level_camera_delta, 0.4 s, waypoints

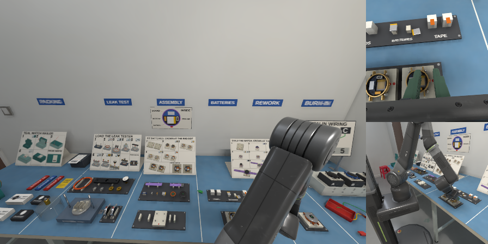R 377 683 432, 2 77 63, 100 0 -4, 21. Base. Camera 742, 0 35 94, 100 0 0

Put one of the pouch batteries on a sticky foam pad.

R470473554502499499507 B500500500
